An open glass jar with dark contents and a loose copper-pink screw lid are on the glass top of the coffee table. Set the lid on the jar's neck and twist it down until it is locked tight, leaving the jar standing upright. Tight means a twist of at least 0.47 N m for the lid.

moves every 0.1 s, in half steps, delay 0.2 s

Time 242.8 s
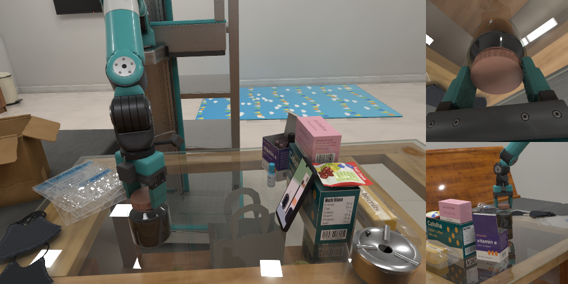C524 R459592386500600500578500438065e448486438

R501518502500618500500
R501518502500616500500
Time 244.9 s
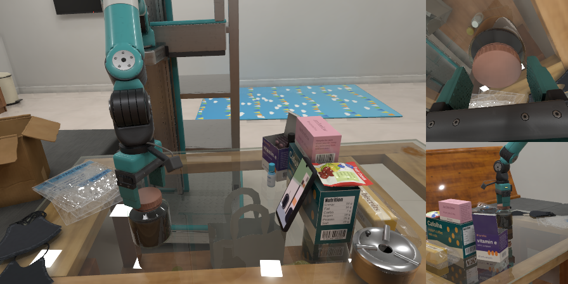C524 R459589386500600500456500410077e448483439

R500500500500500500470
hold
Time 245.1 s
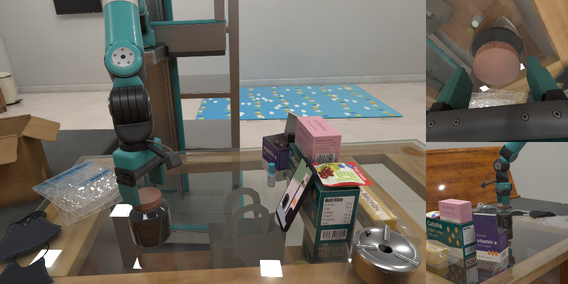C524 R459588386500600500456500410077e448482439

hold
hold
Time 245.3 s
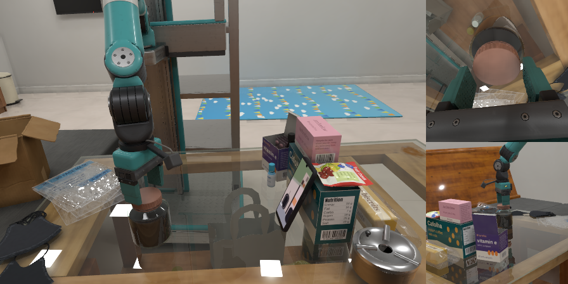C524 R459588386500600500456500410047e448482439

R500502500
R500510500
R501520502
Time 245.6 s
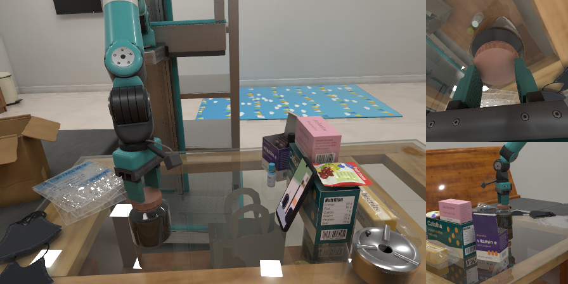C524 R459588386500600500456500410047e448482439

R499528503
R499532503
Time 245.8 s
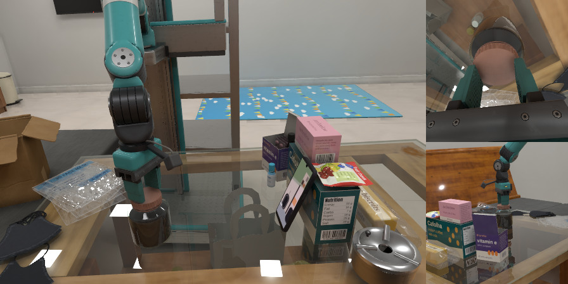C524 R459590386500600500456500410047e448484439

R500540504500504500500
R500546504500510500500
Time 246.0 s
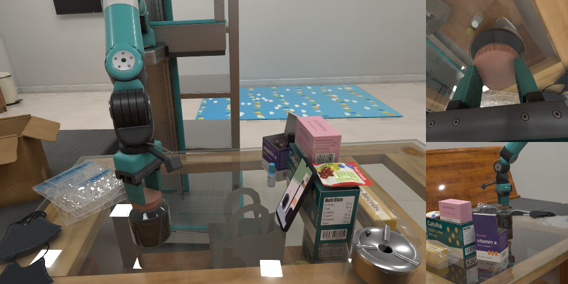C524 R459590386500600500456500410047e448484439

R500546504500518500500
R498546505500526500500
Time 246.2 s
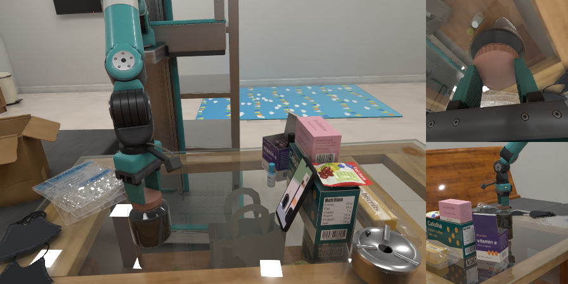C524 R459590386500600499455500411047e448484439

R498546505500528500500
R498546505500526500500
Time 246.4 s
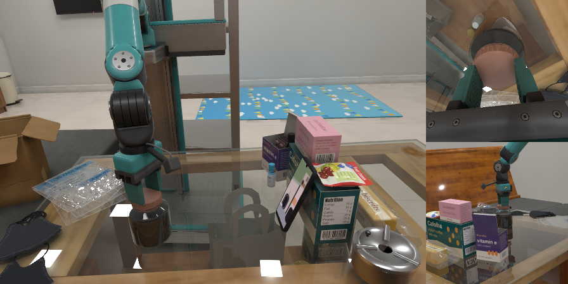C524 R459590386500600500449500414047e448484439

R498546505500522500500
R498546505500518500500
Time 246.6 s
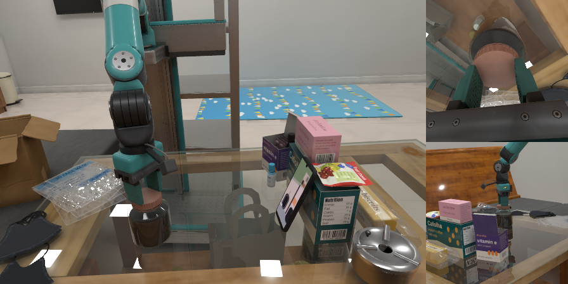C524 R459590386500600500442500419047e448484439

hold
hold
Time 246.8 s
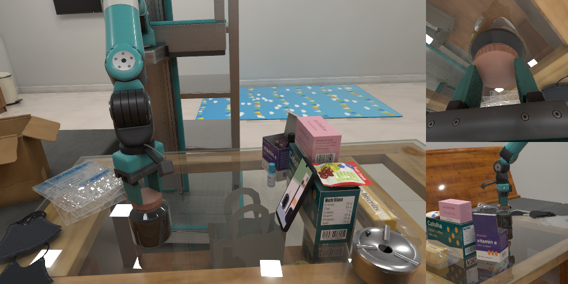C524 R459590385500600499437500422047e448484439

hold
R499524503
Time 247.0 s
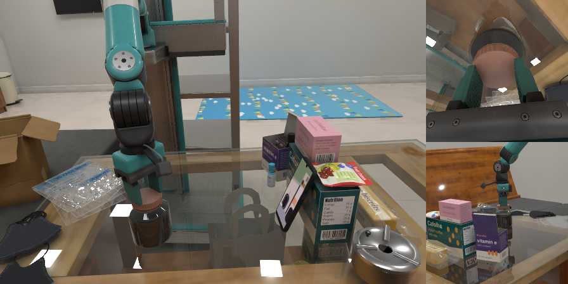C524 R459590385500600499436500423047e448484439

R501504502501502502500
R500490500
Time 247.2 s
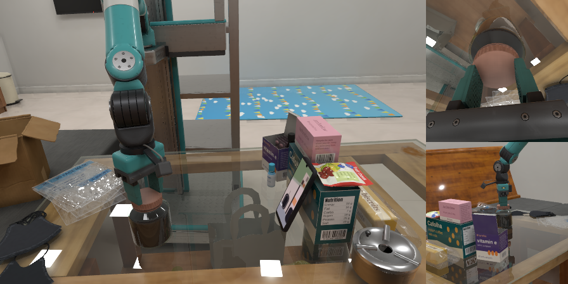C524 R459590385500600499436500423047e448484439

R500476500500500500540
R500460500499500498540
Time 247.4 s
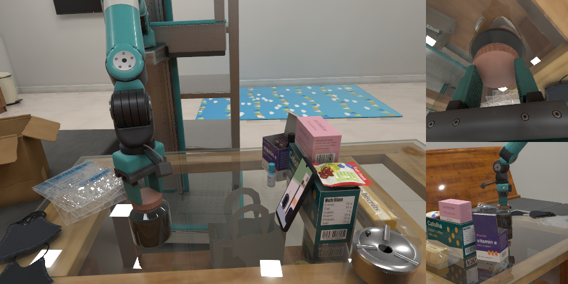C524 R459589386499600500436500423047e448484439

R501450502499500498540
R498434505500502500520
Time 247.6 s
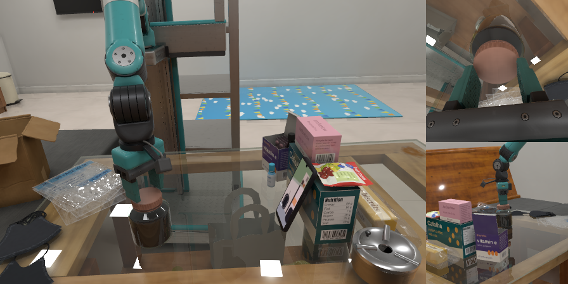C524 R459587385500600500436500423063e448482439

R497422511
R496426521
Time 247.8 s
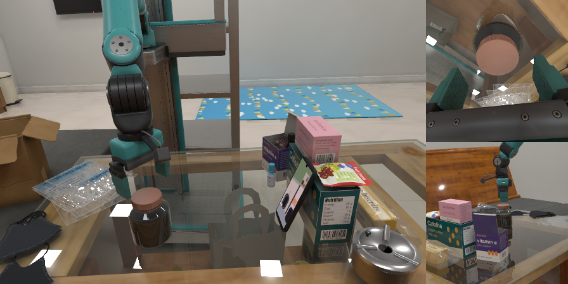C524 R459579386500600500435500424094e447475441

R495434528
R493452533
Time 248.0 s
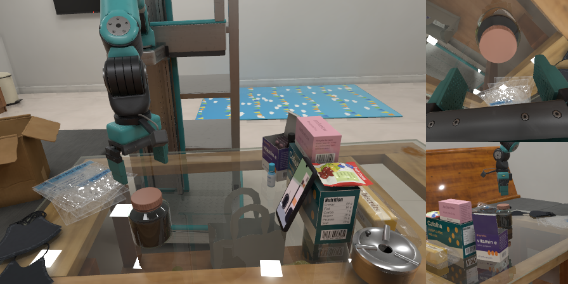C524 R459573387500600500435500424094e447471442

R492470532
R494488522
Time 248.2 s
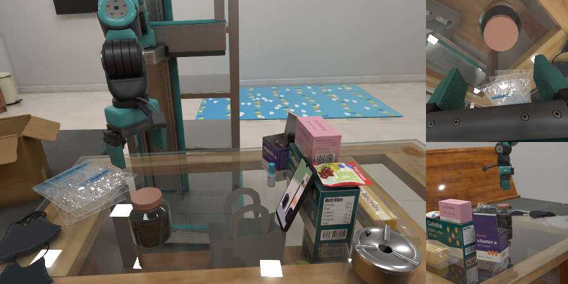C524 R458565391500600500435500424094e446462447

hold
hold
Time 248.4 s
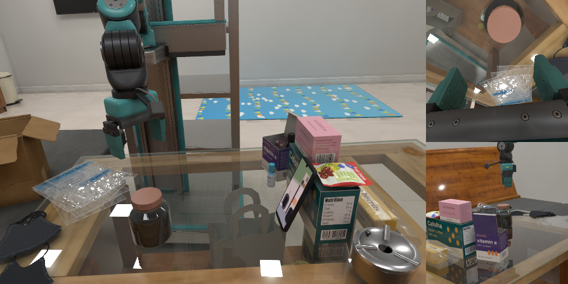C524 R458564393500600500435500424094e446460448

R500500500
hold
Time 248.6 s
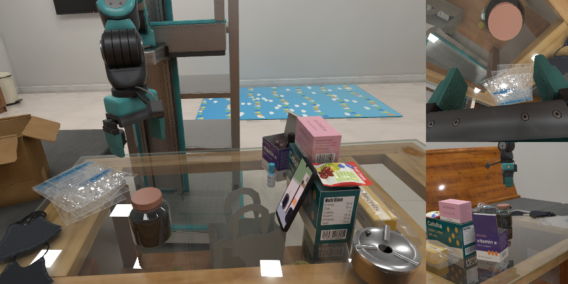C524 R457564394500600500435500424094e446459448

hold
hold
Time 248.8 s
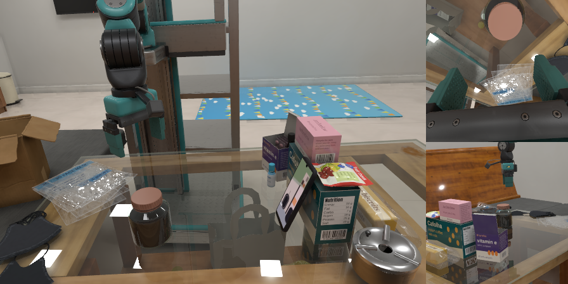C524 R457564394500600500435500424094e446459448

hold
hold
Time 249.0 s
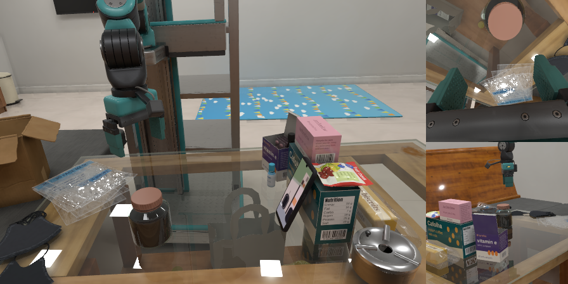C524 R457564394500600500435500424094e446459448

hold
hold
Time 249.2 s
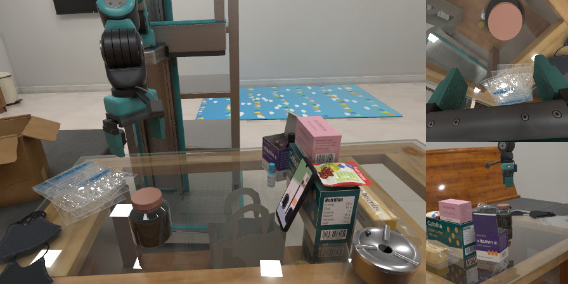C524 R457564394500600500435500424094e446459448

done
